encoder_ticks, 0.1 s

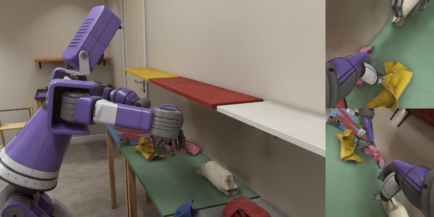R joints 110 37 -98 113 47 -49 40, 504 6 103, 14 0 -99, 63 77 9, 46, tips 15 16 125, 21 77 126, 4 77 125, -13 78 121. L joints 99 66 -88 113 63 -57 32, 478 234 56, -19 8 -98, -91 36 20, 0, tips 15 -37 125, 22 -50 125, 4 -47 126, -12 -47 122. Torso joints 400. Base. Camera 18 -1287 605, 31 93 -22, 95 -32 -2
3300,2465,938,3339,2588,1494,2501,46,15,16,125,21,77,126,4,77,125,-13,78,121,3174,2793,1050,3336,2763,1401,2414,0,15,-37,125,22,-50,125,4,-47,126,-12,-47,122,400,0,0,2048

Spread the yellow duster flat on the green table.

3303,2439,932,3303,2637,1531,2447,65,15,6,125,21,87,126,4,87,125,-13,88,121,3175,2822,1058,3355,2764,1415,2407,0,16,-52,121,21,-42,123,4,-44,124,-12,-48,122,400,0,0,2048
